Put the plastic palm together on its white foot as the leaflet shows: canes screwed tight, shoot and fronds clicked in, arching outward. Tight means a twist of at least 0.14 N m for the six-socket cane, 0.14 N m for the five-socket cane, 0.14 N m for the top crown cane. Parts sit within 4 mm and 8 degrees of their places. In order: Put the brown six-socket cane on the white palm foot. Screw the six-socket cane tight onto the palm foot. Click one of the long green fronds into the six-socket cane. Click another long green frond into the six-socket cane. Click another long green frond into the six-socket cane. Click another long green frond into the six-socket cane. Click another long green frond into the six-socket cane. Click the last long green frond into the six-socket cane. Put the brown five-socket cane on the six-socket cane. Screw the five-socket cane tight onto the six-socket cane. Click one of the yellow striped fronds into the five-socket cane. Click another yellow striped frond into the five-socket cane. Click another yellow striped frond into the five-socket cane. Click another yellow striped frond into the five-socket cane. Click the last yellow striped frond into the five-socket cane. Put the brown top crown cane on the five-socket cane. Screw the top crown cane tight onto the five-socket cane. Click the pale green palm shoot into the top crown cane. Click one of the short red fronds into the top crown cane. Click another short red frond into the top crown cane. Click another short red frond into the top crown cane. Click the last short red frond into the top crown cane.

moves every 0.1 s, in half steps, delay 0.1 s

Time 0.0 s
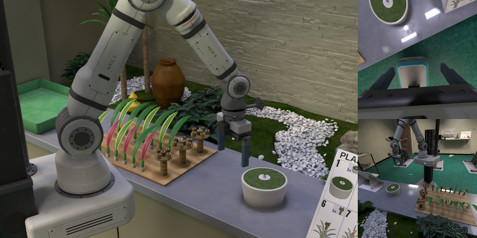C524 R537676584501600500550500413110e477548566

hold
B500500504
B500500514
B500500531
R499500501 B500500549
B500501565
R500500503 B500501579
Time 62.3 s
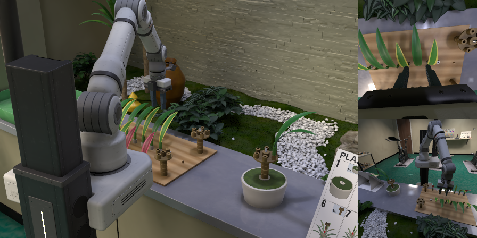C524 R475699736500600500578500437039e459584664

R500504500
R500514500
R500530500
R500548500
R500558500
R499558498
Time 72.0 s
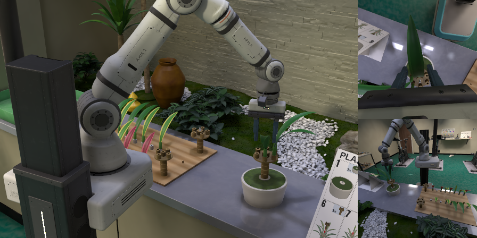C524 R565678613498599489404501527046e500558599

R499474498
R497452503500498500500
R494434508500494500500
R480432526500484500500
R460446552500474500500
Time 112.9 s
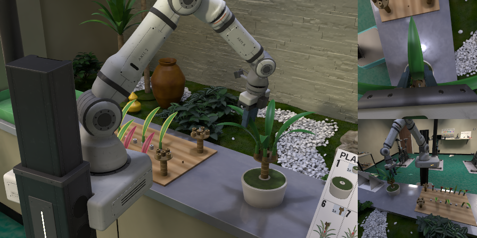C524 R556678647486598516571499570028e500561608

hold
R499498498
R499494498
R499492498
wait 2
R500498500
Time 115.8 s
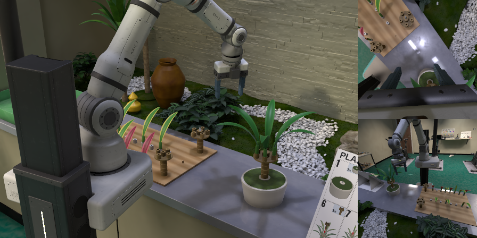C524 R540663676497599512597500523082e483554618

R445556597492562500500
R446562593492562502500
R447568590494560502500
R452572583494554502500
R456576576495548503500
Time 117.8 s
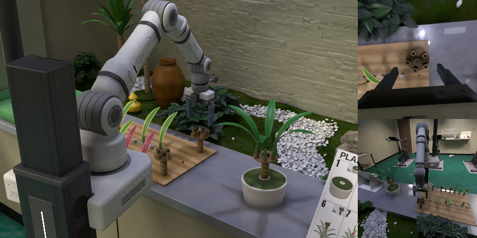C524 R517707716500600500577500437093e483586656

R500552500
R500542500
R500530500
R500520500
R499510498
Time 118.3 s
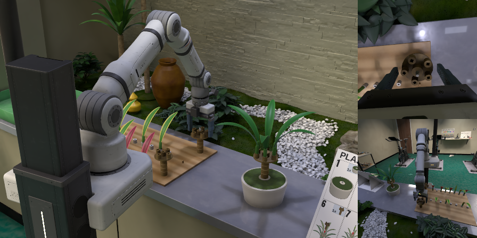C524 R517720716500600500577500436093e485595660

R499504498
hold
hold
R500498500500500500460
R500498500500500500460
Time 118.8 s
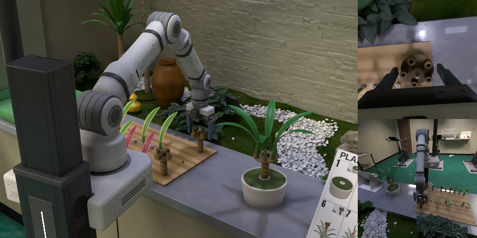C524 R517722716500600500577500436093e485596660

R500500500500500500460
R500500500500500500460
R500500500500500500490
R500500500500500500490
R500500500500500500490
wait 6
R500502500
hold
hold
R500484500
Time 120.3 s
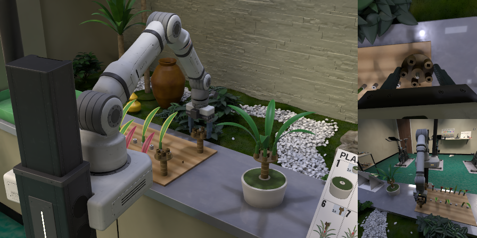C524 R517721716500600500577500436077e485596660

R500464500500498500500
R503428497500490500500
R506402492500478500500
R520382482500464500500
R532380471500452500500
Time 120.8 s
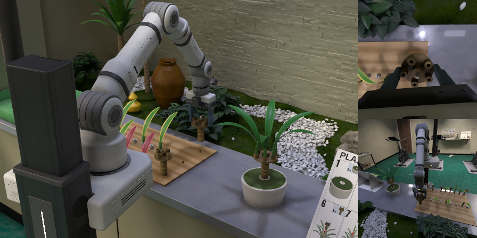C524 R518705715500600500584500445077e483587656

R543382460500442500500
R550390447500438500500
R558398439498434501500
R563406434498432501500
R565416427500430500500
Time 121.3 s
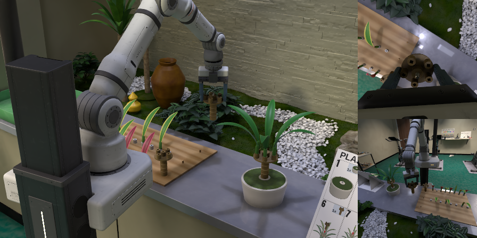C524 R531676702500600500600500497077e484569641

R566422420500428500500
R567428416498426501500
R566434414498426501500
R567442410500426500500
R566448404500426500500
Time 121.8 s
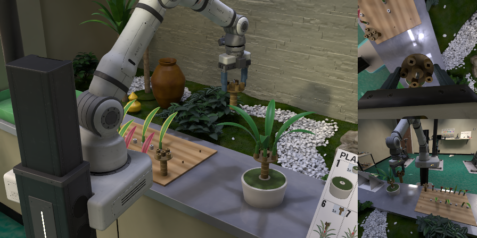C524 R549657681500600500580500559077e486559625

R564458396500428500500
R562468392500430500500
R559482385500432500500
R552498383500436500500
R537522391500444500500
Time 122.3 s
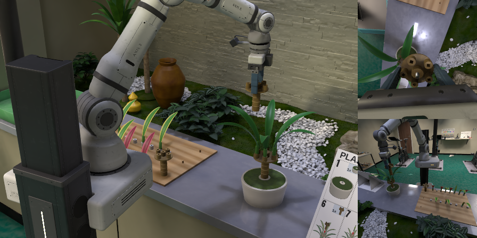C524 R565649652500600500529500596077e490555611

R522544403500450500500
R506558428499460498500
R494560454498470499500
R489548476498480501500
R491534488500488500500
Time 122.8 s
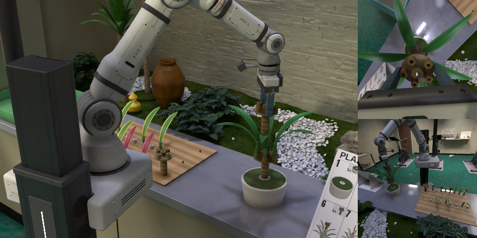C524 R568662633500600500492500600077e494555603

R497516495
R498504499500498500500
hold
hold
R505506503
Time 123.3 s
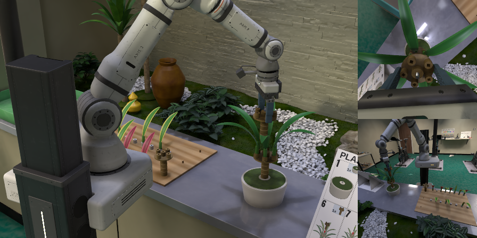C524 R567665631500600500488500599077e495555603

R511514503
R513522503
R511526501
R506526500
R504526501
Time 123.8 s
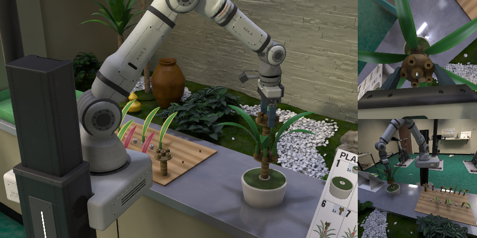C524 R570670632500600500488500599077e498558604

R502524499
R500522500
R500518500
R500514500
R500510500
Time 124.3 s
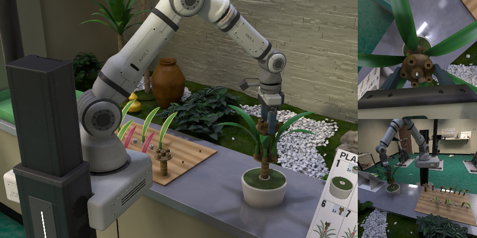C524 R570676632500600500488500599077e501561605

R500508500
R500506500
R500506500
hold
hold
R500508500500536500500
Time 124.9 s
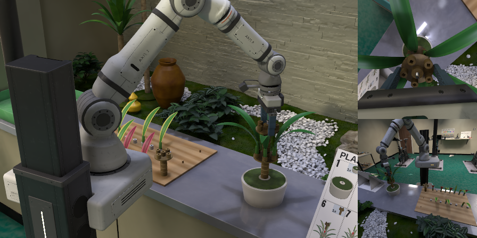C524 R570677632500600500488500599077e502561605

R500508500500574500500
R500508500498600501500
R500508500498612501500
R500508500498618501500
R500508500498620501500
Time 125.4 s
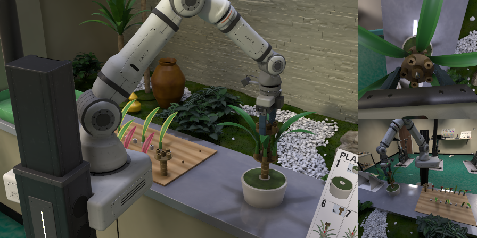C524 R570677632500600501560499580077e502561605

R500508500498620501500
R500508500498620501500
R500508500498620501500
R500508500498620501500
R500508500498620501500
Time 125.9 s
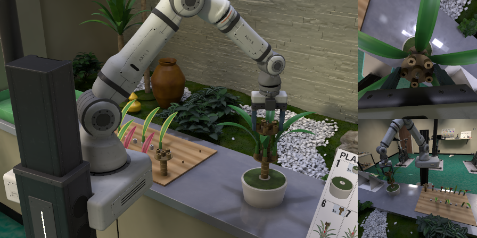C524 R570677632501600501599499485077e502561605

R500508500498620501500
R500508500499620502500
R500508500501620502500
R500508500500620500500
R500508500500620500500
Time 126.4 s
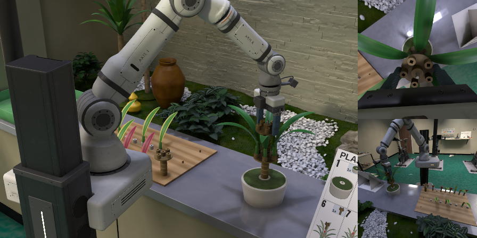C524 R570677632501600500534500406077e502561605

R500508500500618500500
R500508500500618500500
R500508500500620500500
R500508500500620500500
R500508500500620500500
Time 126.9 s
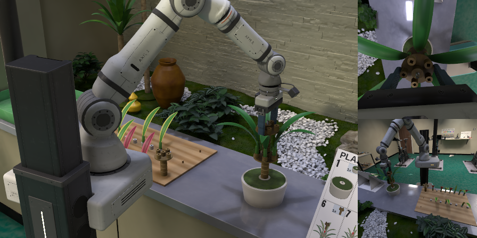C524 R570677632500600500433500426077e502561605

R500508500500620500500
R500508500500620500500
R500508500500620500500
R500508500500620500500
R498508501498616501500
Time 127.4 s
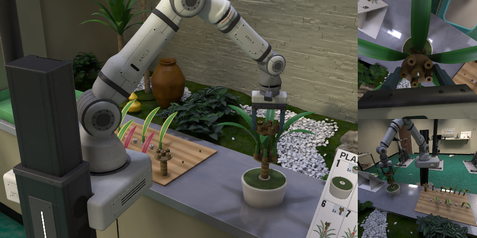C524 R570677632500600500403500524077e502561605

R498508501498602501500
R500508500500584500510
R500508500500550500507
hold
hold
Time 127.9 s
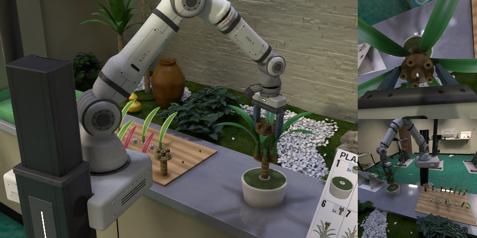C524 R570678632500600500441500581084e502562605

R498498499500496500500
R500498500500472500500
R500496500500442500500
R500494500500414500500
R500494500500396500500
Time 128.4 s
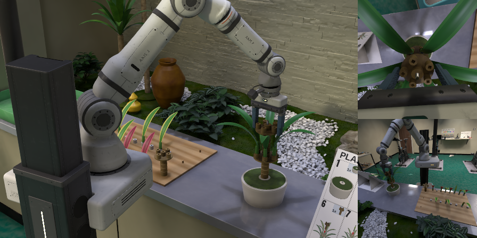C524 R570678632500600500421500561084e502561605

R500496500500388500500
R500498500501386502500
R500498500501386502500
R500500500500386500500
R500500500500386500500
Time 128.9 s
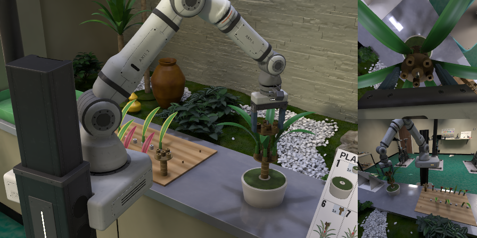C524 R570677632500600500406500465084e502561605

R500500500501386502500
R500500500501386502500
R499500498502386499500
R498500501502386499500
R500500500500386500500
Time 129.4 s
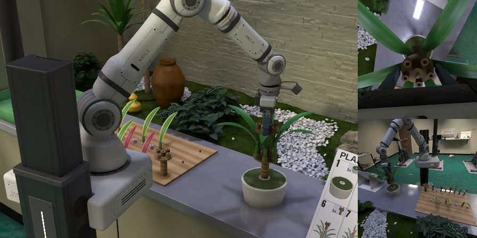C524 R570677632500600500483500401084e502561605

R500500500500386500500
R500498500500386500500
R499498498500386500500
R500500500500386500500
R500500500501386502500
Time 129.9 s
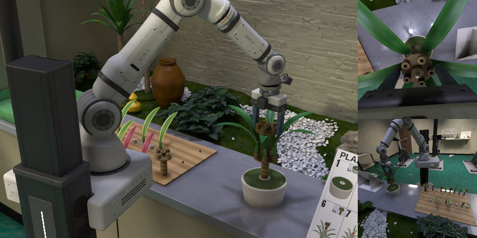C524 R570677632500600500576500435084e502561605

R500500500500388500500
R500500500500398500500
R500500500500414500500
R500500500500448500500
R500500500500480500500
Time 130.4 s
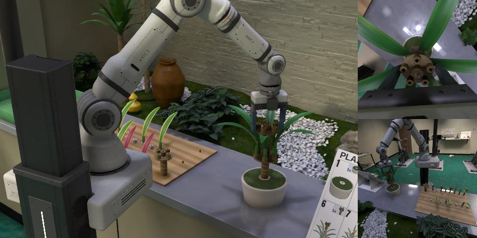C524 R570677632500600500598500519084e502561605

hold
hold
R499500498500502500460
R499500498500500500460
R500500500500500500460
R500500500500500500460
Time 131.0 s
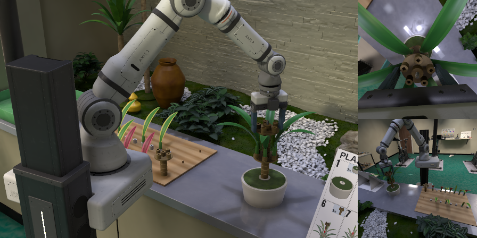C524 R570677632500600500597500523080e502561605

R500500500500500500490
R500500500500500500490
R500500500500506500490
R500500500500534500500
R500500500500568500500
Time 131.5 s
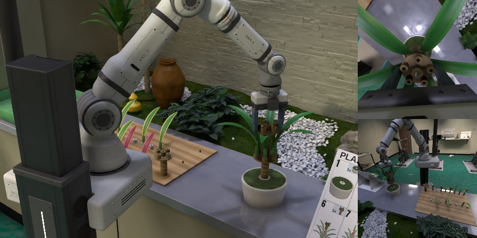C524 R570677632500600500598500519076e502561605

R500500500500594500500
R500500500500606500500
R500500500500612500500
R500500500500614500500
R500500500498614501500
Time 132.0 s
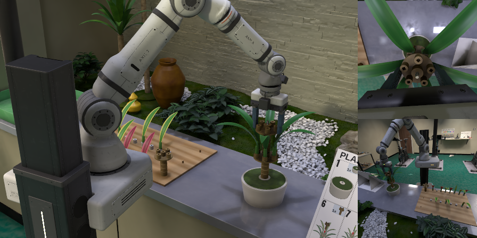C524 R570677632500600500576500435076e502561605

R500500500498614501500
R500500500498614501500
R499500498498614501500
R499500498498614501500
R499500498498614501500
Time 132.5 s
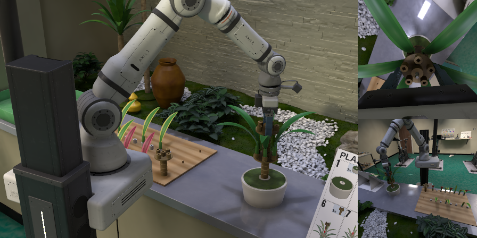C524 R570677632500600501482501402076e502561605

R499500498498614501500
R499500498498614501500
R499500498496614501500
R499500498499614502500
R499500498499614502500
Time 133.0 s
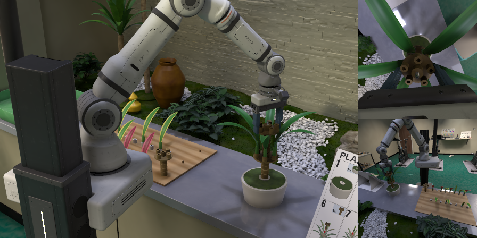C524 R570677632501600501406501466076e502561605

R499500498499614502500
R498500499499614502500
R498500499499612502500
R498500499499598502500
R498500499499576502510
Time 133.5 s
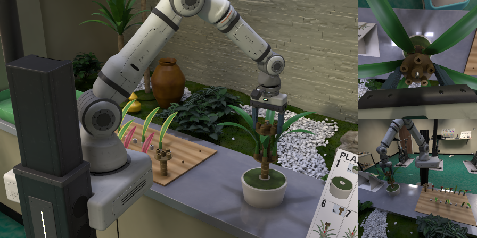C524 R570677632501600500422501563076e502561605

R498500499499544502508
hold
hold
R500500500501494502500
R500500500501470502500
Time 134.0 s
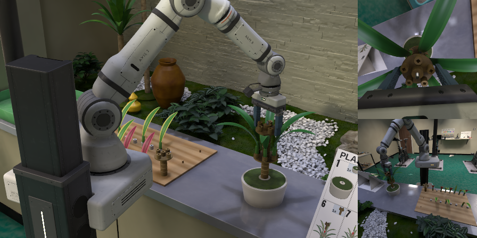C524 R570677632500600500441500581084e502561605

R500498500500442500500
R500498500500414500500
R500498500500394500500
R500500500501386502500
R500500500501386502500
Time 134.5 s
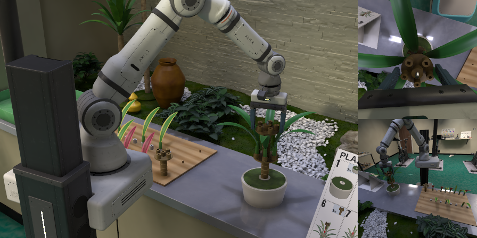C524 R570677632500600500403500525084e502561605

R500500500502386499500
R500498500502384499500
R500498500500384500500
R500500500500386500500
R500500500501386502500
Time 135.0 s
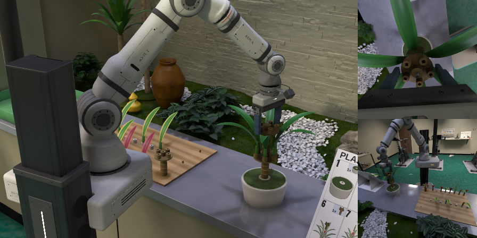C524 R570677632500600500430500429084e502561605

R500500500501384502500
R500500500500384500500
R498500501500386500500
R500498500500386500500
R500500500500384500500
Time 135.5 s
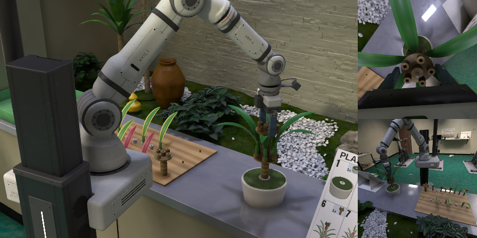C524 R570677632500600500527500404084e502561605

R500500500501384502500
R500500500501386502500
R499500498500386500500
R499500498502386499500
R500498500502396499500
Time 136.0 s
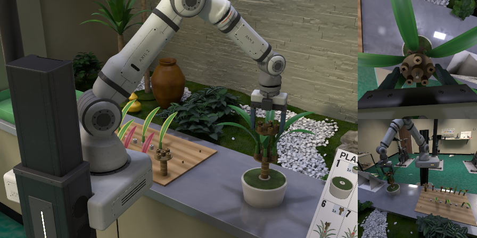C524 R570677632500600500597500475084e502561605

R500498500500414500500
R500500500500448500500
hold
R500500500500498500500
hold
